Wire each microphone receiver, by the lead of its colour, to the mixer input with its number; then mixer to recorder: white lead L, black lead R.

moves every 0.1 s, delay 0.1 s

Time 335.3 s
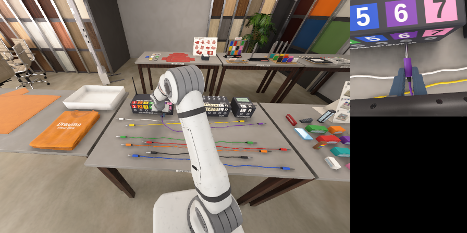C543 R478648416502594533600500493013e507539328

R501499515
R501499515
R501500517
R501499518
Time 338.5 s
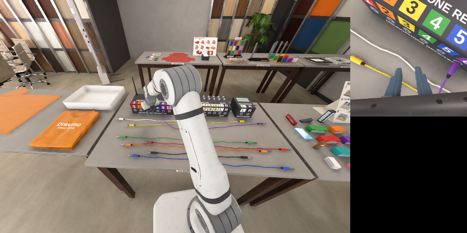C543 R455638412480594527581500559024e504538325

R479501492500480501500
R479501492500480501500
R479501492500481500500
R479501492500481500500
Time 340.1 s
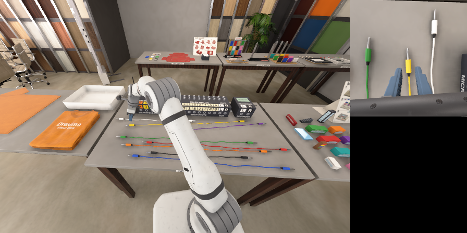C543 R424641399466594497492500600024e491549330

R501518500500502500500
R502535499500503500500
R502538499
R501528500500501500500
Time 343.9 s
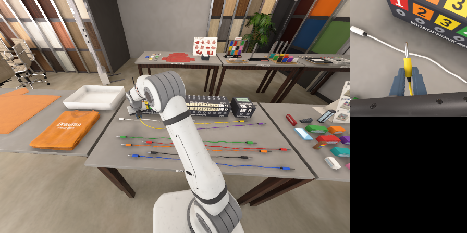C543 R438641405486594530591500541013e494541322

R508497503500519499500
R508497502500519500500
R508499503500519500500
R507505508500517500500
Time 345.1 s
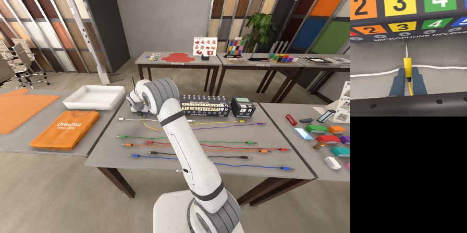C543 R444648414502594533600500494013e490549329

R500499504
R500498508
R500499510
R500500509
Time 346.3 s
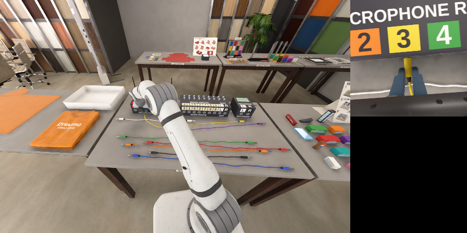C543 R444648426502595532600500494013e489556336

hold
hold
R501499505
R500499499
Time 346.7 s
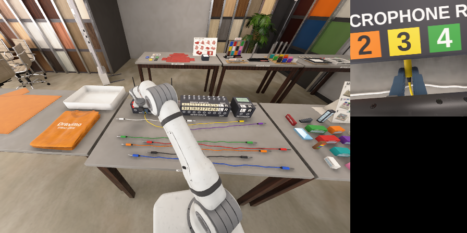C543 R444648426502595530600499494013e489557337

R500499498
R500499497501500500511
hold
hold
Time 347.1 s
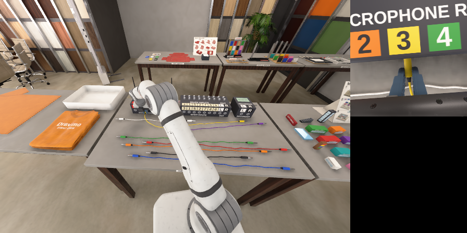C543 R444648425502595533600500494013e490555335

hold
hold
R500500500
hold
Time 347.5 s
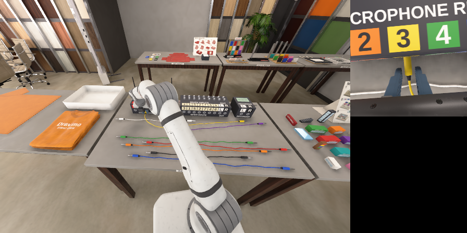C543 R444648424502594533600500494024e489555335

hold
hold
R500482494500499500500
R501467487500497500500
R503469479501491500500
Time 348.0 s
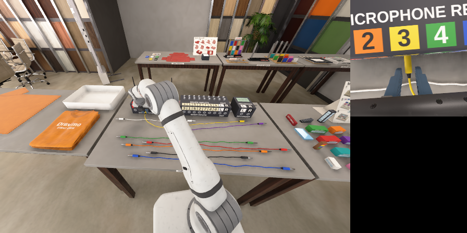C543 R444644423502594533600500495024e490554333

R506484475500485500500
R507495475500482500500
R508498475500481500500
R507501475500481500500
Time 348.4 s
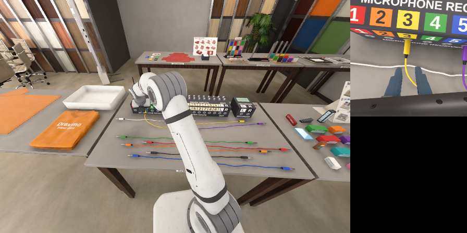C543 R446637413494594533599500517024e495543325

R507501475500481500500
R508501475499481500500
R508501475499481500500
R507501476500481500500
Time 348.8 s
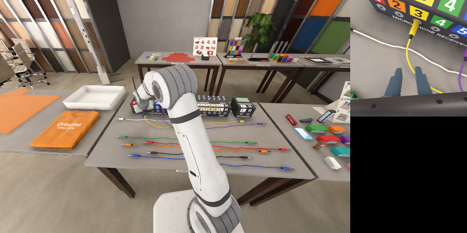C543 R450638402485594530590500544024e501536319

R507501475500481500500
R508501474500481500500
R508501474500481501500
R508502474499481500500
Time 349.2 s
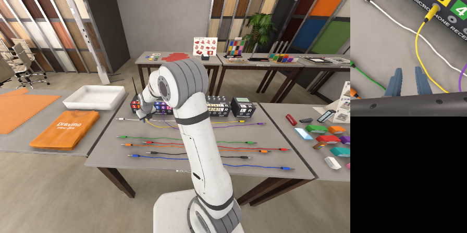C543 R453639392478594525574500567024e505530314

R508501475500481500500
R507501475500481500500
R508501474500481500500
R508501474499481500500
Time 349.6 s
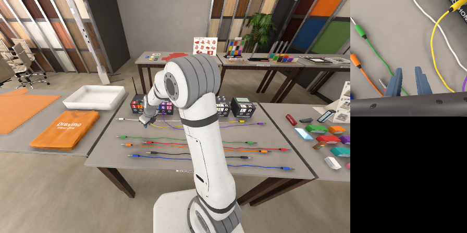C543 R456639381471594518553500585024e510527309

R508501474499480500500
R508501474500480500500
R509502474500481500500
R509501474500481501500
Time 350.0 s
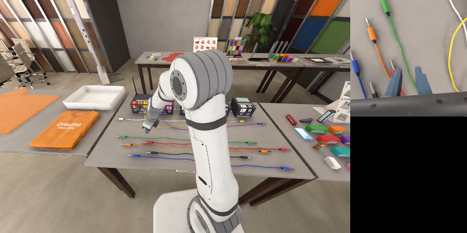C543 R460640370467594509527500596024e513524305

R508501476500482501500
R505500485500489500500
hold
hold
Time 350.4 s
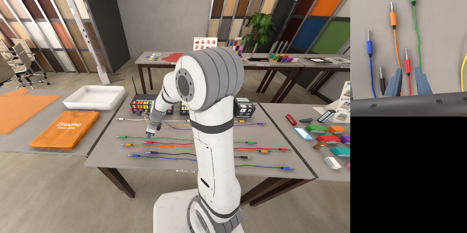C543 R462640362466594503508500600024e516522301

R500500500
R500503499500500500497
R501519499500499500500
R501535500
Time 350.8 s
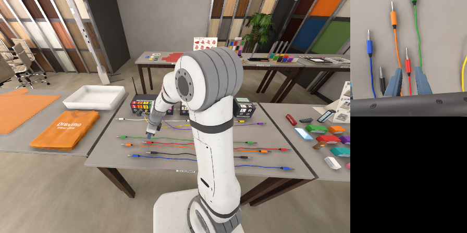C543 R462641362466594503507500600024e515522301

R501537500500499500500
R501529499
R501519499
R500512500500500500479
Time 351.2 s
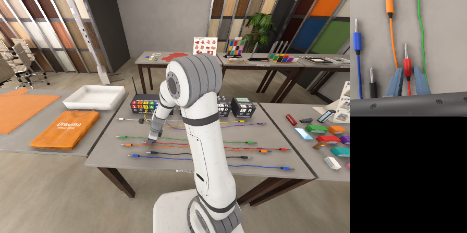C543 R463655361466594502506500600021e511527310

R500505499
R500502498
hold
hold
R498483499499502500500
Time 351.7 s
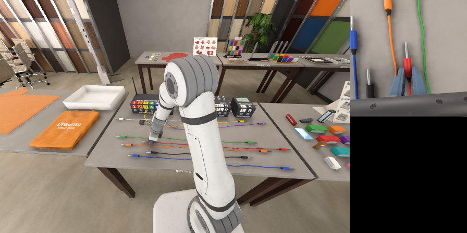C543 R463657361466594503506499600012e510528312

R496466502499504500500
R490467511500510500500
R484481518500516499500
R480492522500519499500
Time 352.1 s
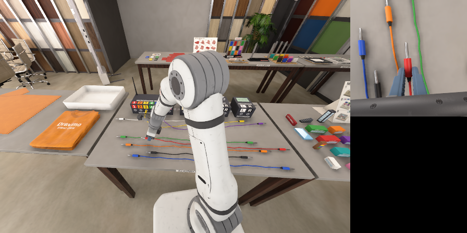C543 R460647363466594505513500599012e512525306

R480495521500520500500
R481496521500520501500
R481497522501520500500
R481497521501520500500
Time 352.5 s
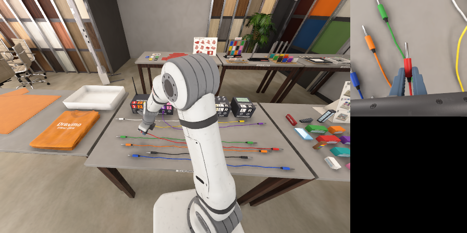C543 R452644372469594513541500591012e508527308

R481496520500520500500
R482497521500520500500
R482497521500520500500
R482497520500520500500
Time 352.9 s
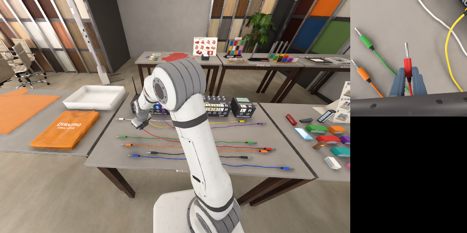C543 R445643381474594522565500576012e502530311

R481496520500520500500
R481497520500520500500
R482497521500520500500
R482497520501520500500
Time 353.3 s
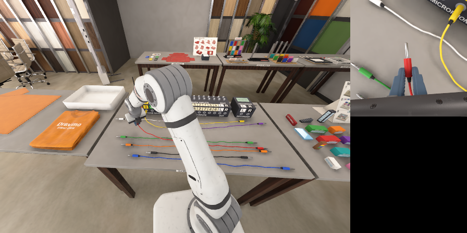C543 R437642390482594528584500554012e496535314

R482496520501520500500
R482497519500520500500
R483497520500520500500
R483497520500519500500
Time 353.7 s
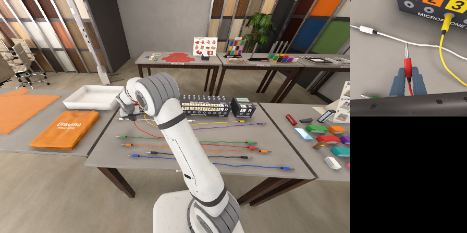C543 R429640398491594532596500527012e488542319

R483498520500519500500
R485505522500516500500
R488513524501513500500
R495519523501507500500
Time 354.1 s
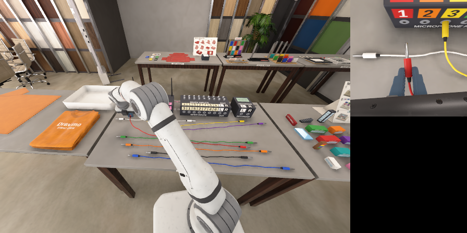C543 R422640407500594533600500501012e481552325

R499520519500503501500
R501513511
hold
R500500500
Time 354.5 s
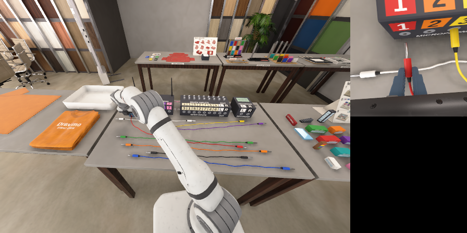C543 R421648415502594533600500494012e477561331

R500499499
R500500500
R500499504
R500500507500500499500
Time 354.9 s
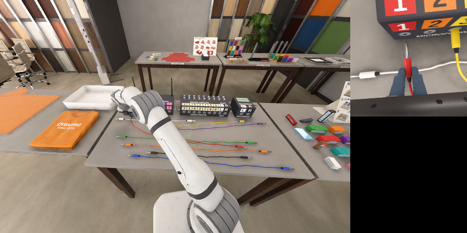C543 R421648415502594533600500494012e477562331

R500500509
R500500510
R501500511
R501500513
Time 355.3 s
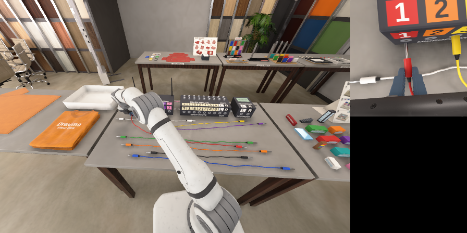C543 R421648419503594533600499494012e477564333

R501500515
R501499515
R501500516
R501499517
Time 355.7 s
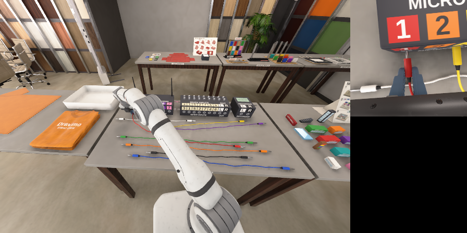C543 R421648424503595532600499494013e477569337

R501499517
R501499516
hold
hold
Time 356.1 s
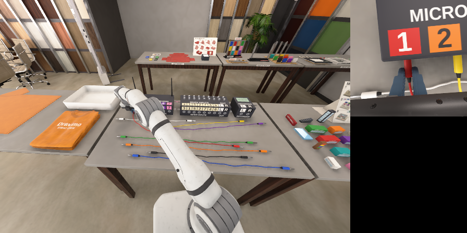C543 R421648427503595531600499494013e476574339

R500499504
R500499499
R500499497
R500499497501500500512
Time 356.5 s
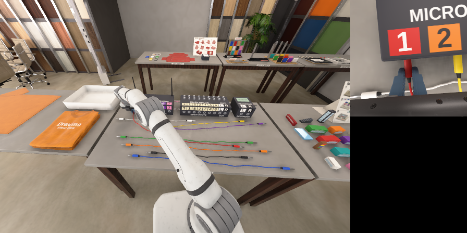C543 R421648427503595532600499494012e477572338

hold
hold
hold
R500500500
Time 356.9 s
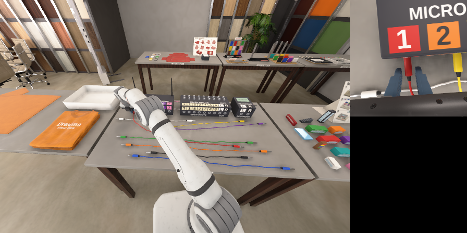C543 R421648426503594533600500494024e477571337

hold
hold
R500482494500499500500
R500467486500497500500
R501468477500490501500
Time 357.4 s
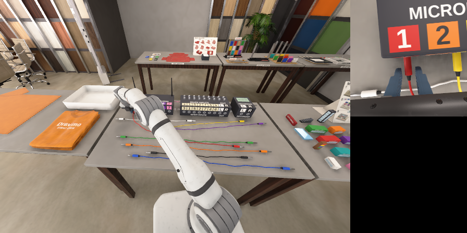C543 R421646425503594533600499494024e477569336

R502484473500484500500
R504495473500482500500
R503499473500481500500
R504501472500481500500
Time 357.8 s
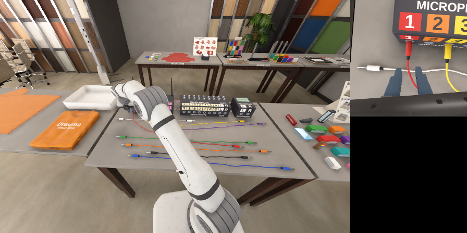C543 R422637415496594533599500514024e482555328

R503502472499481500500
R503501472499481500500
R504501473500481500500
R504501472500481500500
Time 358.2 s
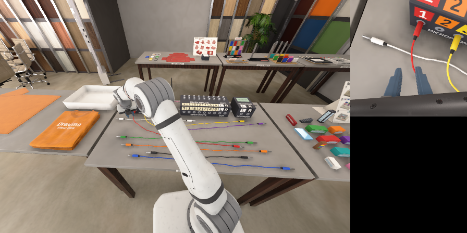C543 R423638403487594530591500541024e487545322

R504501472500481500500
R503501472500481501500
R504501472499480501500
R504501472499480500500
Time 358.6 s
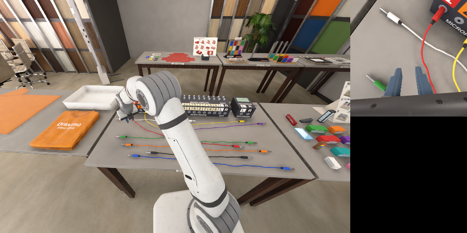C543 R425639391478594526576500565024e491538316

R504501472500481500500
R504501471500481500500
R504501472500481500500
R504501472500481500500
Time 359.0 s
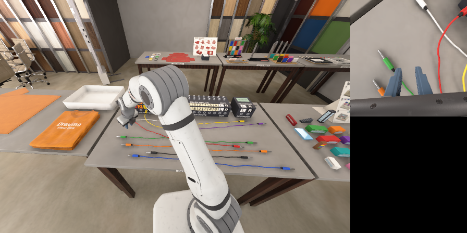C543 R426639379472594519555500584024e495533311

R504502471499481500500
R505501471499480500500
R505501472500480500500
R504501471500481501500
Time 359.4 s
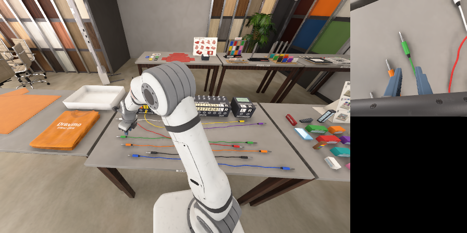C543 R428640367468594510529500596024e498530307

R504502473500482500500
R503501483500488500500
hold
hold
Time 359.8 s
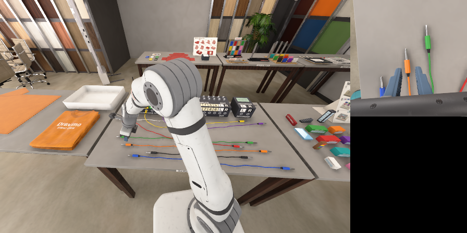C543 R430640357466594503506499600024e500528304

hold
hold
R501518499
R502535498
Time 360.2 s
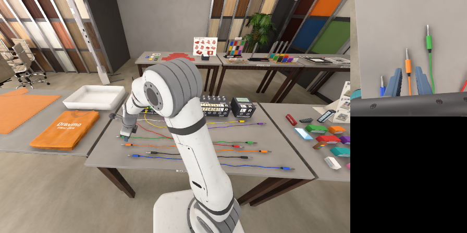C543 R430643357465594502505499600024e499529305

R502538499499501500500
R502528500
R501518500
R500511500
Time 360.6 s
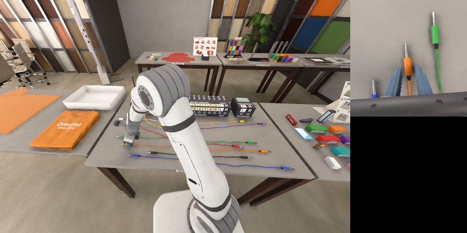C543 R431655357466594502506500600024e495533309

R500505499
hold
R500501499500500499475
hold
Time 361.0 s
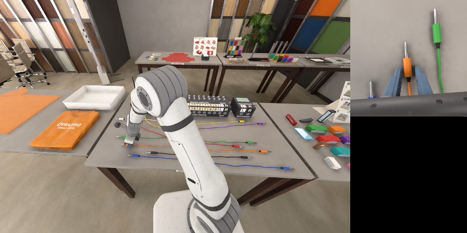C543 R430657357465594502506500600025e494534310

R500501499500500500500
R500501499
hold
hold
